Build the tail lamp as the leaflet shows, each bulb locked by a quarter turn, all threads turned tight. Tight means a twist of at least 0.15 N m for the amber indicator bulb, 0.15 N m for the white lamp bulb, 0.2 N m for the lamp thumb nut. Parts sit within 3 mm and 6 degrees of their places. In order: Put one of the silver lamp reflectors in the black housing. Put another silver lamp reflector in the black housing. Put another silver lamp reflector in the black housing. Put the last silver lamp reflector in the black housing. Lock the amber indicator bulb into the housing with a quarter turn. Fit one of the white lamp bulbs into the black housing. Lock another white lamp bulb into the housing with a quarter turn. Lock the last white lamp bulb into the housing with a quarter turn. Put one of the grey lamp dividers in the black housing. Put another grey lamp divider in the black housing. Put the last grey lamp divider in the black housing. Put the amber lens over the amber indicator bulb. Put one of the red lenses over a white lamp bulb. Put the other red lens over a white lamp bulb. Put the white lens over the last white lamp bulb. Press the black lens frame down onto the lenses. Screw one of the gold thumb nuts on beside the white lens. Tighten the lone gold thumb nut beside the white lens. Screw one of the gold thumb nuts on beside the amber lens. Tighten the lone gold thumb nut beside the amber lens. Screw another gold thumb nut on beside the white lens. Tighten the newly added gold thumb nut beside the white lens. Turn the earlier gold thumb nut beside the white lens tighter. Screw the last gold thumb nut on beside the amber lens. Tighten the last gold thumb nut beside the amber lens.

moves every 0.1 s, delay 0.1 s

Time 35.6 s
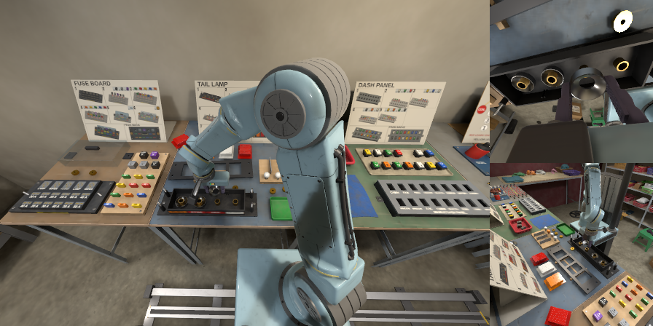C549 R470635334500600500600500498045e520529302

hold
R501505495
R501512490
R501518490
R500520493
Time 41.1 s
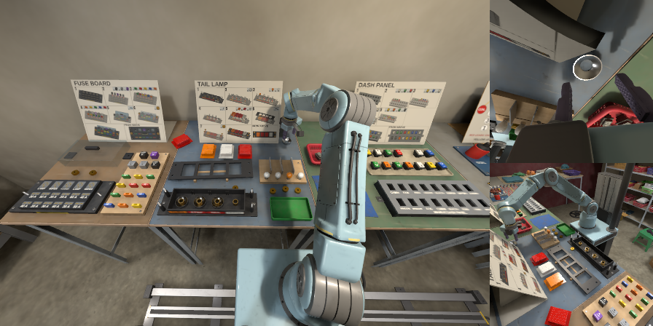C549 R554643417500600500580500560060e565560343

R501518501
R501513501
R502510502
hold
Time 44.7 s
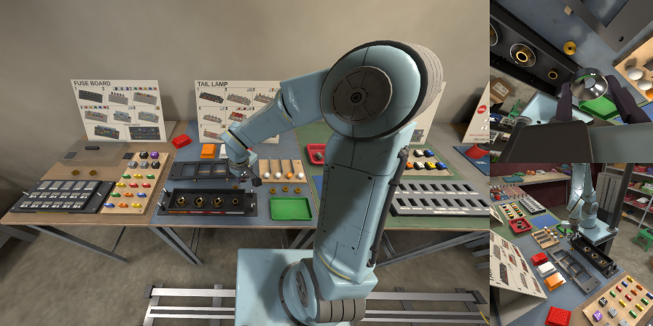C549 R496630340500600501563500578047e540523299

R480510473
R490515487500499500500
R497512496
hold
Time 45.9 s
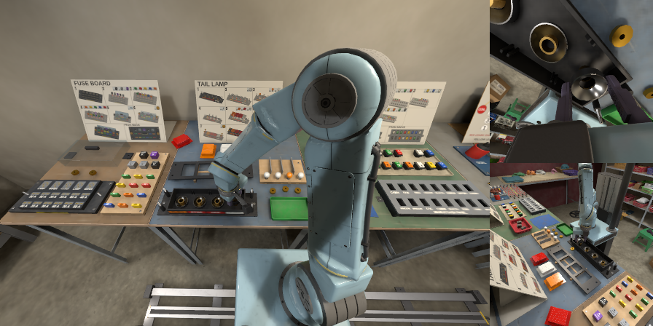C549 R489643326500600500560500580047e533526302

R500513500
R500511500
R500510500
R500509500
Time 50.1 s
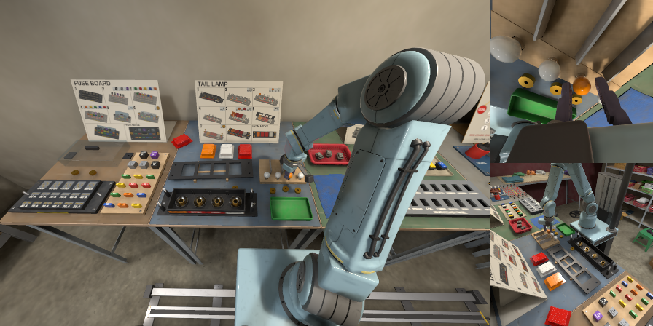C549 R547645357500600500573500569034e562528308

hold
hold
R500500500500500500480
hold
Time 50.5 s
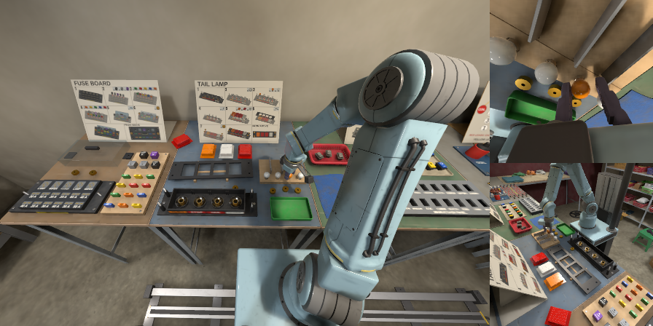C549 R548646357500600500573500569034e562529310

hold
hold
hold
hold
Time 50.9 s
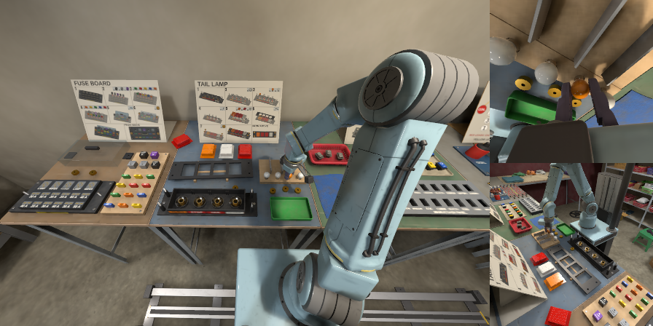C549 R548646357500600500573500569024e562529310

R500498500
R500489500
R500477500
R500462500
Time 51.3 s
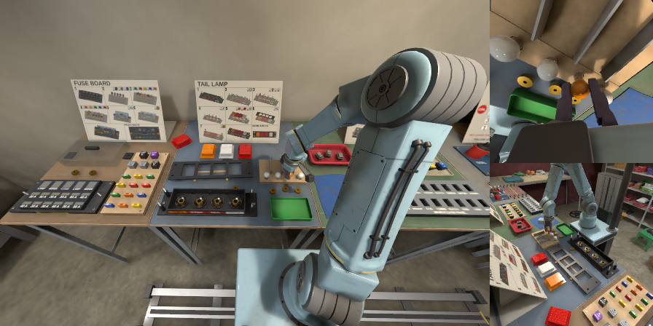C549 R548642357500600500573500569024e562528308

R497454499
R481461495500501500500
R464475491
R452489488500502500500
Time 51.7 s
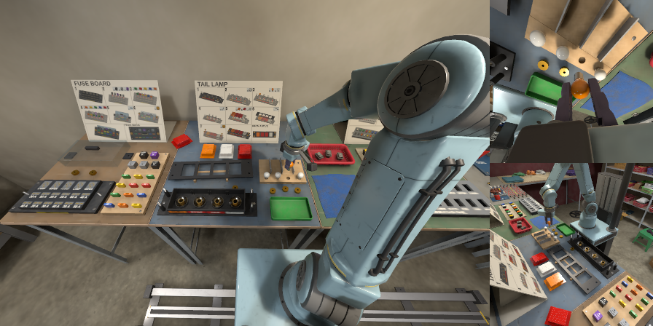C549 R542625356500600500573500568024e558522296

R449497487500502500500
R447500486499502500500
R447500486499503500500
R447500486500503500500
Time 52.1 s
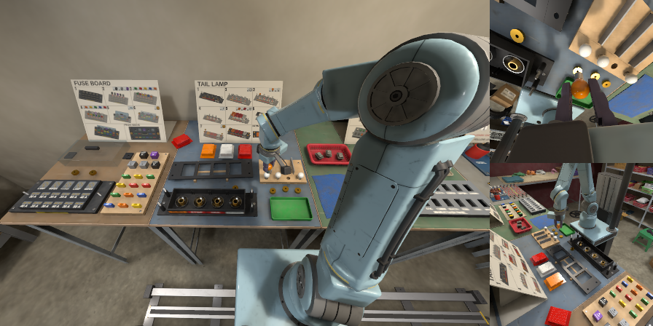C549 R520624350501600500576500566024e550521294

R446500486500502500500
R447501487500502501500
R447501487500502501500
R447500486500503500500
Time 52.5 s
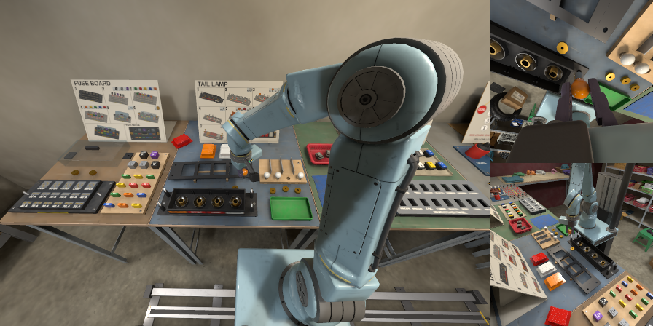C549 R496624344500600500578500563024e542522297

R447500486e478508513
R448500486500502500500e477510514
R448500487500503501500
R446500486500503500500
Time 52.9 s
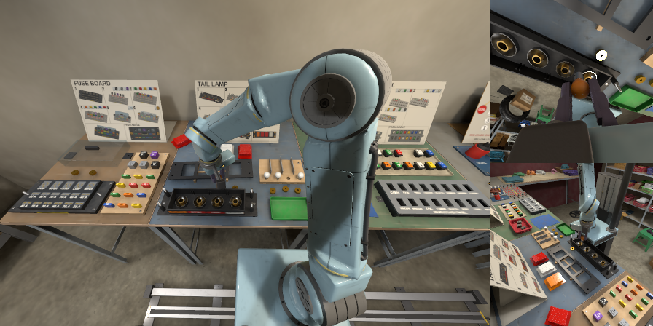C549 R473624338501600500580500560024e532526302

R447500486500502500500
R447500486500502500500
R449502487500502501500
R456510489500502501500
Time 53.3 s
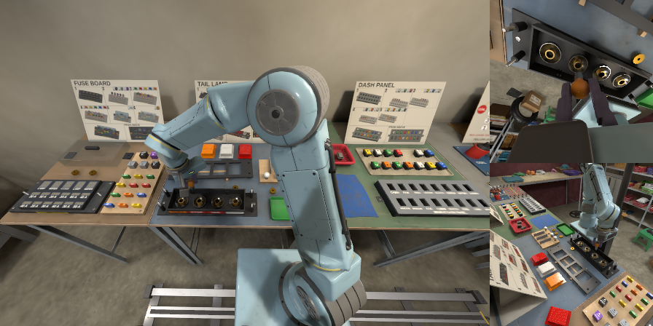C549 R450624332501600500582500557024e518532306

R467519492
R481523495500501500500
R494521498
R501512500
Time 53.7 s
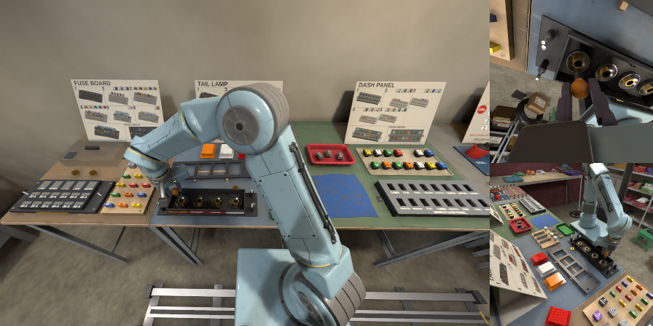C549 R438632329501600500584500555024e506539309

R501504500
hold
hold
R500505501
R500511502
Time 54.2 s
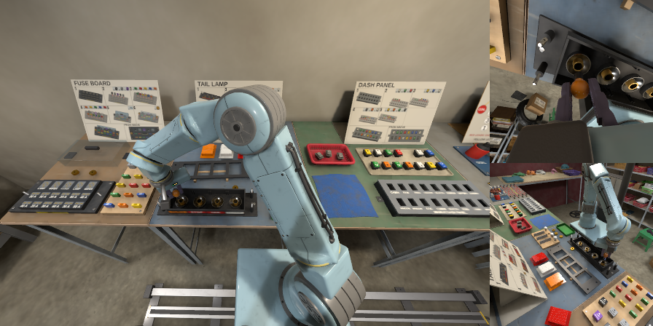C549 R438634329500600500584500555024e505540310

R500514502
R500513501
R500512500
R500511500
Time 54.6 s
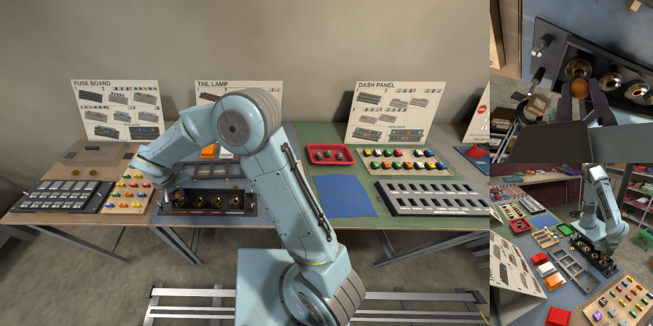C549 R438639330500600500584500555024e503542312

R500510500
R500508500500504500500
R499505502500523500500
R498501504501543500500
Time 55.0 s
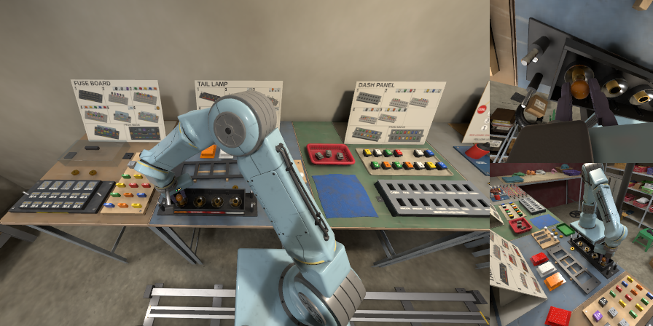C549 R438643330501600500585500553024e501544313

R499501506500552499500e492499491
R499501506500553500500e493499492
R500501506500554499500e492498489
R501501505500554499500e492498488
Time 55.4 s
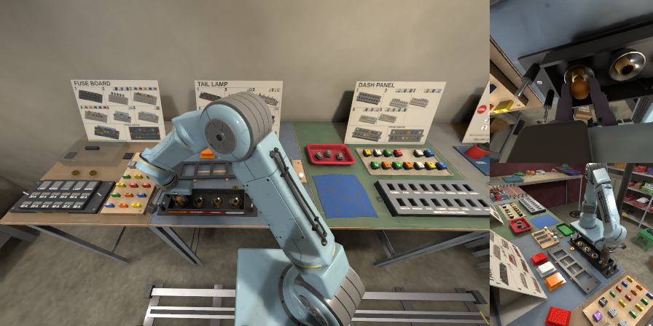C549 R438644332500600500599500485024e498543309

R502501505501554499500
R503501504500555499500
R504501503500555500500
R504500502500551500500
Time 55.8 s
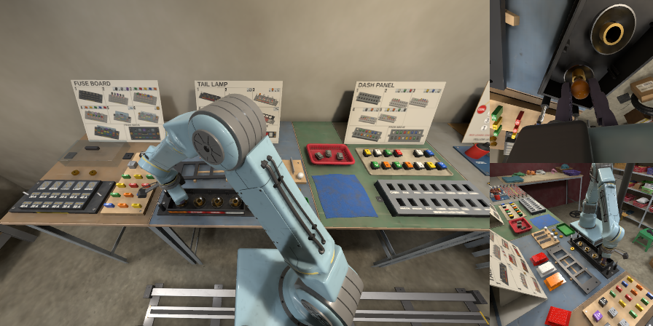C549 R439644334500600500557500417024e495542303

R503498502500533500500
R501497501500512500500
hold
hold
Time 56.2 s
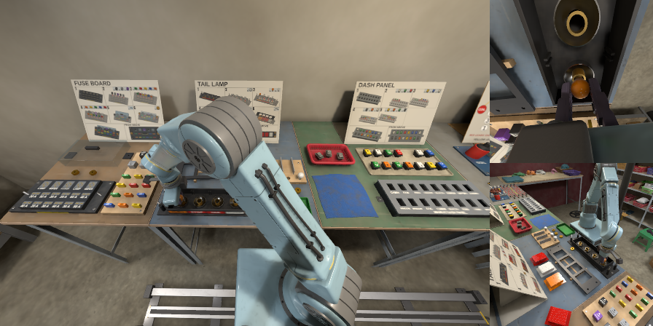C549 R440644334500600500512500401024e493541299

R500496501500500500510
R500496501500500500508
hold
hold
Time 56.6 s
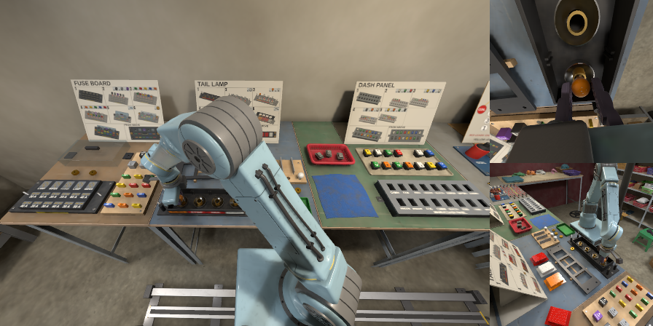C549 R440643334500600500511500401032e493541299

R499496501
R499487502
R503475503500499500500
R508463503500498500500
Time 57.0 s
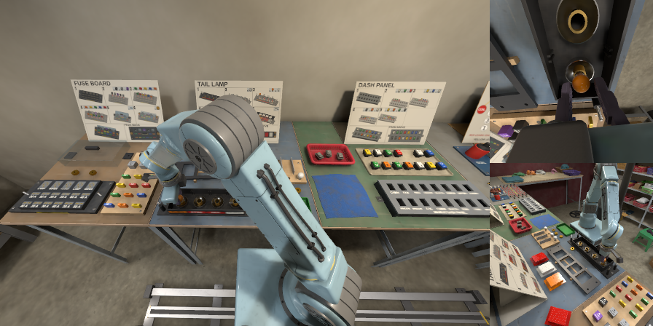C549 R440640335500600500511500401032e494540298

R519466506500494500500
R535483511500490500500
R546499516500487500503
R548504516500486500500
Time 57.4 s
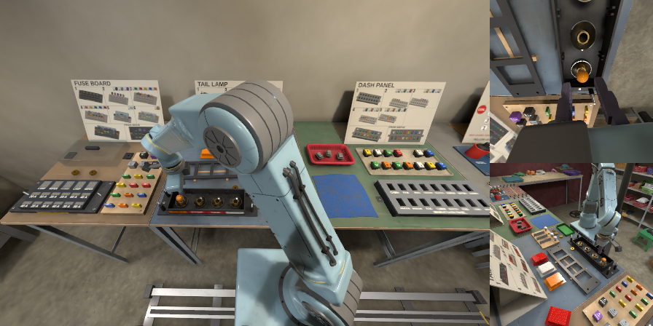C549 R449628338500600500520500402032e504533296

R548504515500485500500
R549504516500485500500
R549504516500486499500
R548504516500486499500e526494507
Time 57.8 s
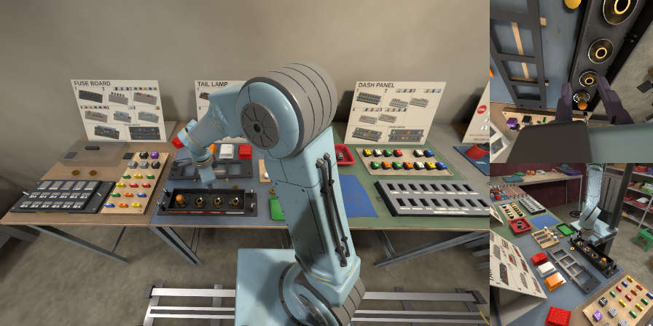C549 R470630345499600500541500409035e516529299

R549504516500486500500
R549504516500486500500
R548504515500486500500
R548504516500486500500
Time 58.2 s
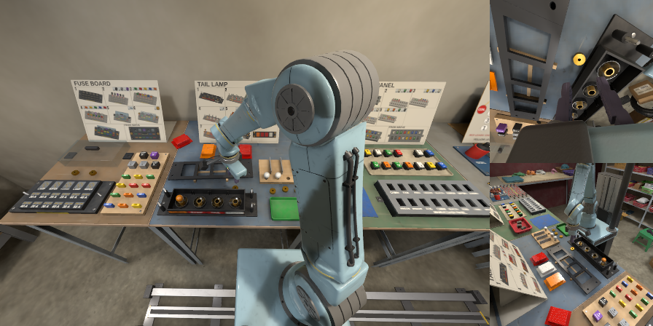C549 R492632351500600500560500420035e527527301

R548504516500486500500
R547504516500486500500
R541504513500488499500
R530503509500491499500
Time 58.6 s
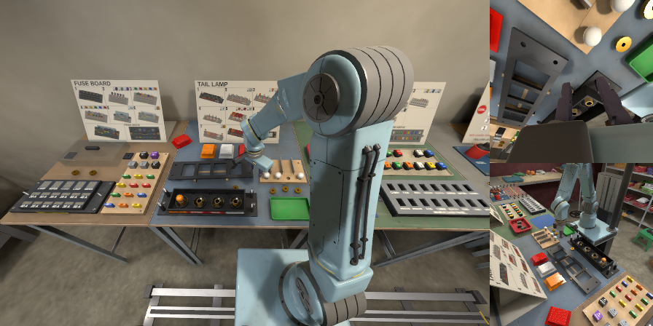C549 R513633358499600500576500435035e537526304

R517501506500495500500
R507500503500498500500
hold
hold
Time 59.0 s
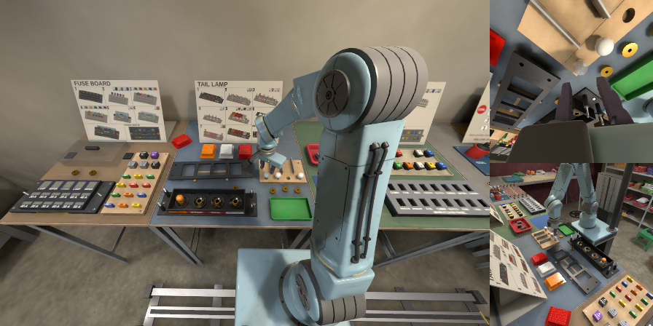C549 R522634361500600500581500442035e541526306

R500500500
R501502500
R502509501
R503516503
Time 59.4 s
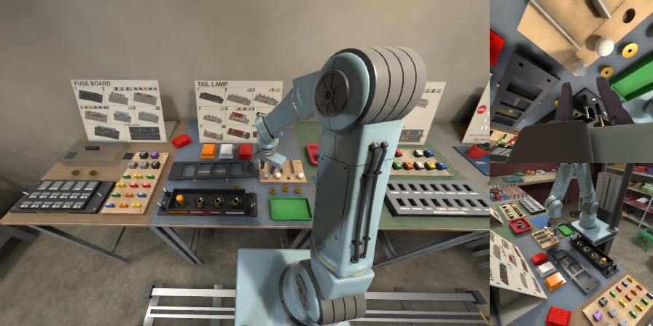C549 R522635361500600500581500442035e541526306

R502520503
R501521501
R502517499
R503512498501500500479
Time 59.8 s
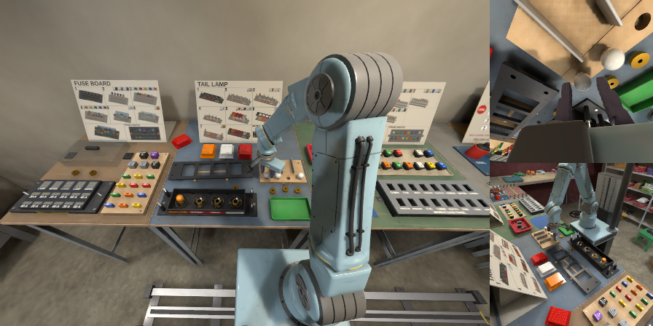C549 R523643362500600500581500442035e540530311

R502506499
hold
hold
hold
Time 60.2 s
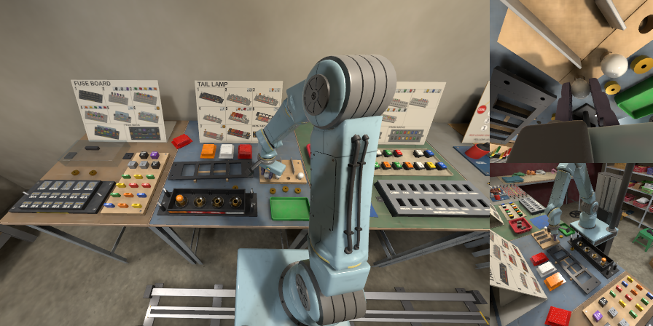C549 R524646361500600500581500442025e540531313

hold
R500498500
R500489500
R500478500
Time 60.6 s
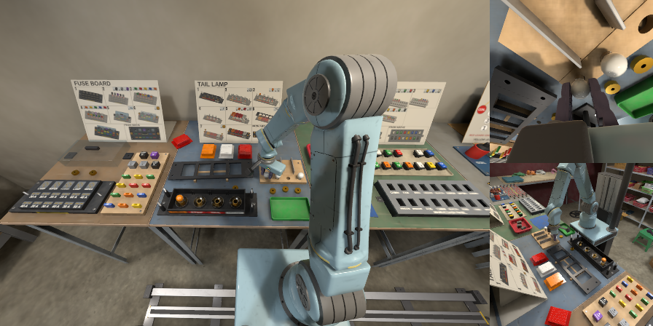C549 R524645361500600500581500442024e540531313

R500464500
R497454499499499500500
R484461492499492500500
R469475485500484500500
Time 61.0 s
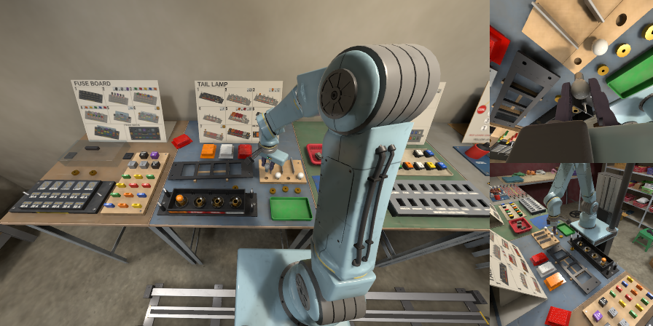C549 R522628361500600500582500443024e541525303

R457488480500478500500
R453496477500476500500
R451501476500475500500
R452500476500475500500
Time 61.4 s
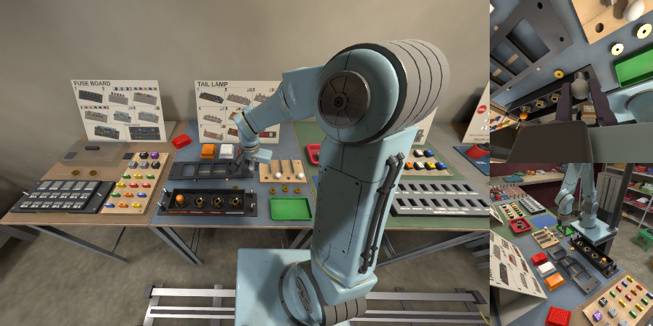C549 R504624352500600500596500473024e538523297

R452500477500475500500
R451500477499476501500
R451500477500476501500e486506507
R452500477500475500500
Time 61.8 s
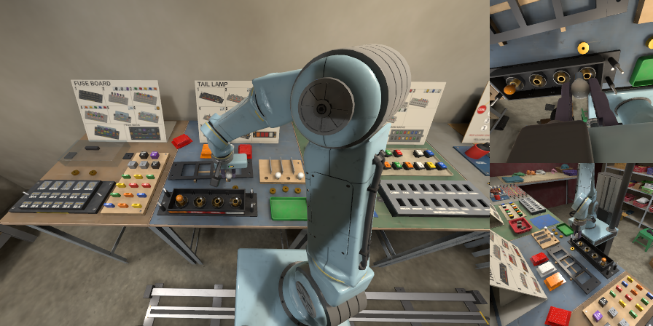C549 R482624342500600500599500511024e531524297

R453500477500475500500
R452502477500476501500
R460510480500480500500
R470519485500485500500
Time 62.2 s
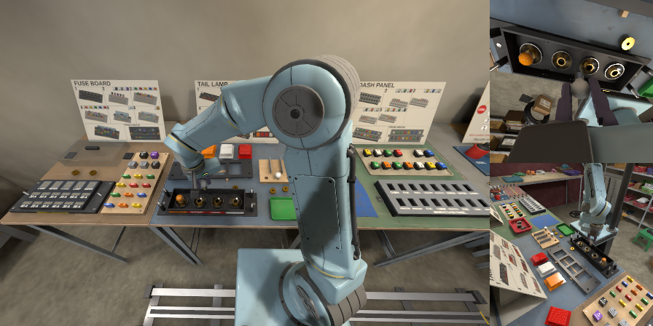C549 R461625332500600500589500546024e523527301

R484523492500491501500
R495520498
R500512500500500500500
hold
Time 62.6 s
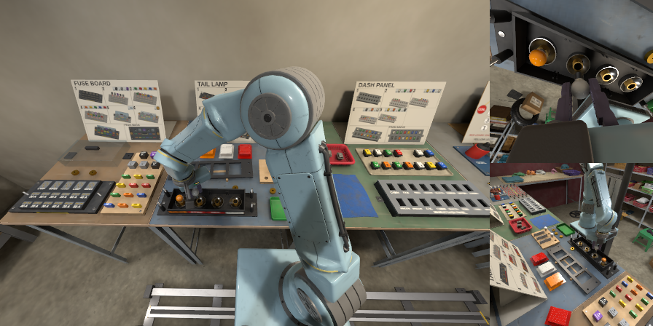C549 R455633329500600500583500555024e515532305

hold
hold
R500506501
R500511500
R500513500
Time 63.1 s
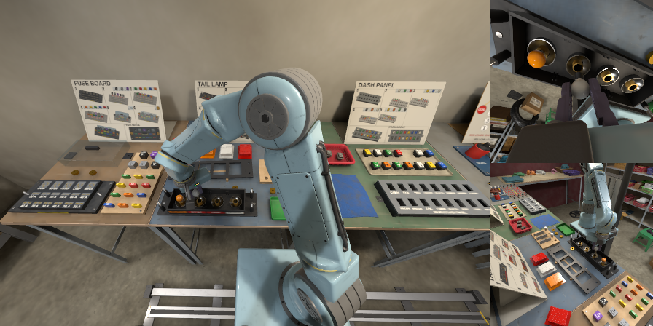C549 R455635329500600500583500555024e515533306

R501513500
R500512500
R500511500
R500510500
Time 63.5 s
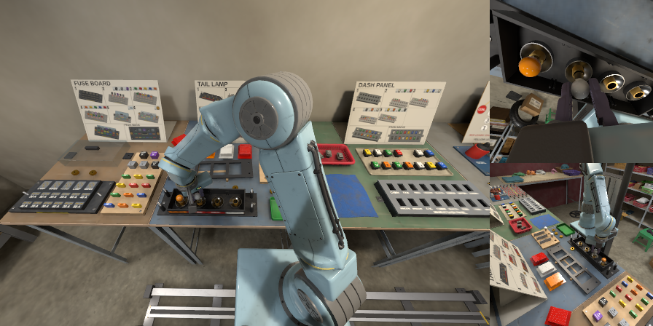C549 R455640329500600500583500555024e512535308

R500509500500504500500
R499505502500523500500
R498501505500543500500
R499501506500552499500
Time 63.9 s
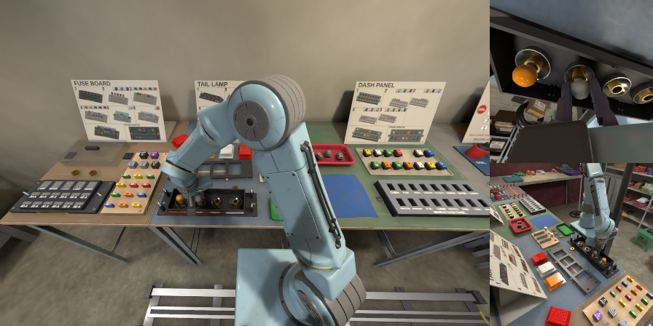C549 R455644330500600500590500543024e510536308

R500501506500553499500
R501501506500555499500
R502501506500555499500
R503501505500554499500
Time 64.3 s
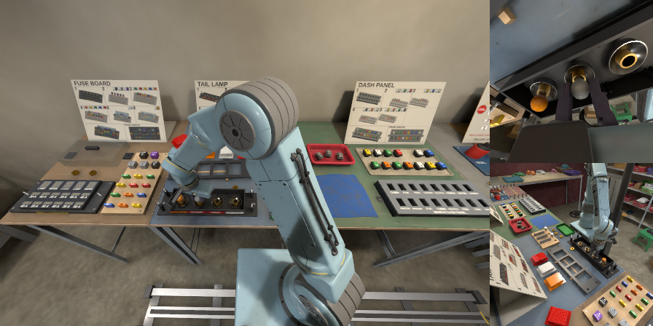C549 R455644332500600500594500465024e506535303

R504501505500554499500
R504501504500554499500e493499490
R504500503500551499500
R503498502500532500500
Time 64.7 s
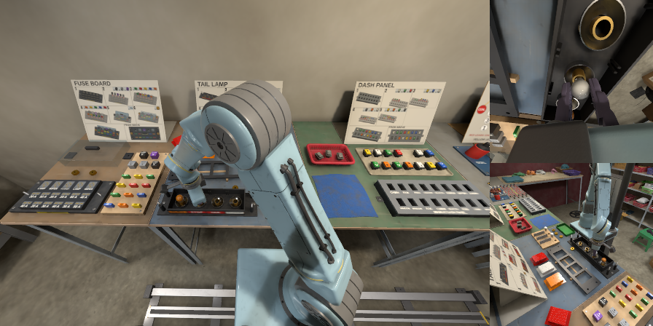C549 R457644334500600500539500408025e502535298

R501497501
R500496501
R499496501500502500500
hold
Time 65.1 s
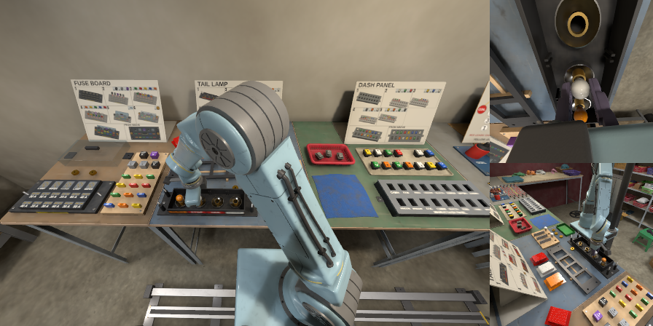C549 R458644334500600500513500401025e501535296

hold
R500496501500501500510
R500496501500501500507
hold
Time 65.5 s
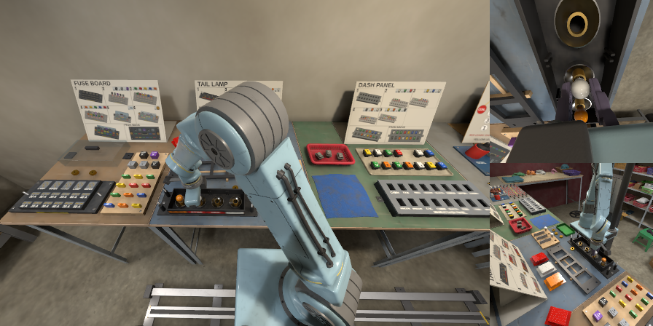C549 R458643334501600500512500401027e501534296

hold
R499496501
R499488502
R502475503500499500500
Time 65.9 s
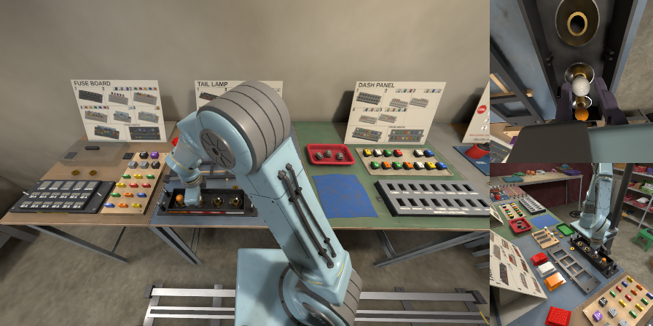C549 R458642334501600500511500401032e502534296

R506463503500497500500
R517466506500493500500
R533481511500487500500
R544495515500484500503
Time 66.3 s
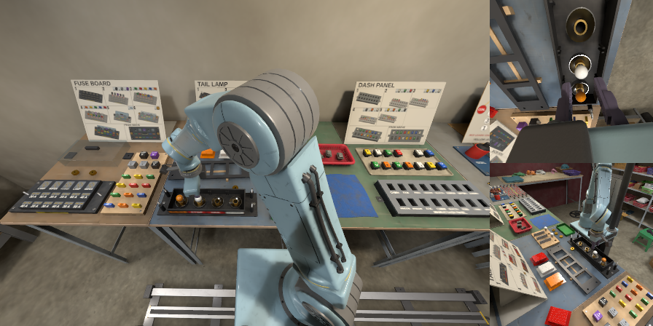C549 R461629336501600500517500401032e509529292

R548500516500482500500
R548501516500482500500
R548501517500482500500
R547501516500482500500
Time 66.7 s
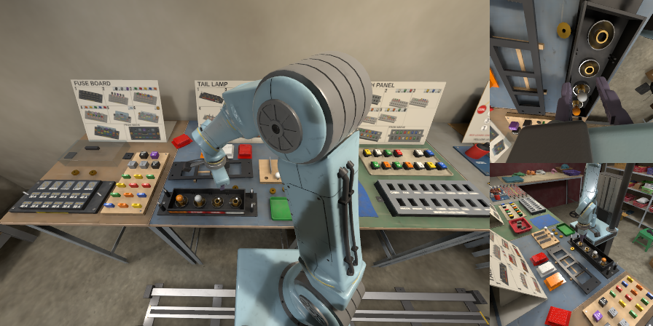C549 R481628343500600500541500409035e521525293

R546502516500482500500
R547502516500482500500
R548501517500481500500
R547501516500482500500
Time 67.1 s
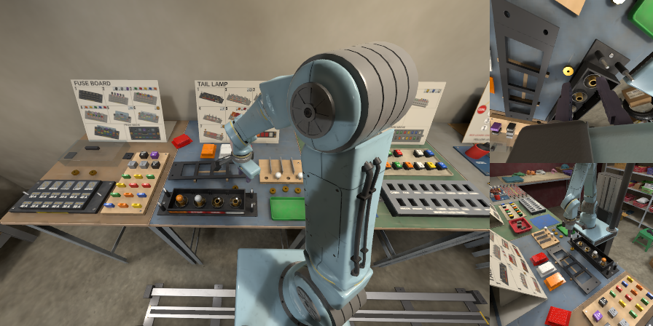C549 R502628350500600500565500424035e531523295

R546501516500482500500
R546502516500482500500
R546504516500482500500
R537508513500486500500
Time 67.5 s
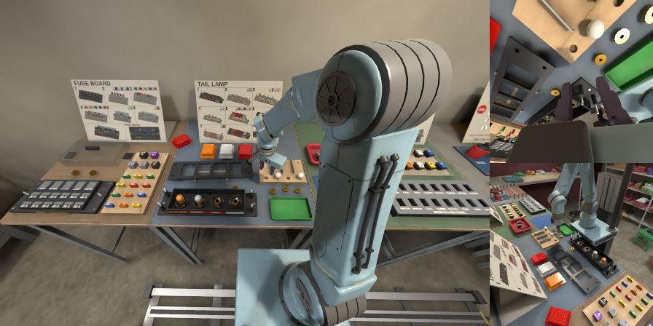C549 R523629357499600500583500445035e539523298

R520514507500492499500
R508513503
R502507501
R500501500501500500500
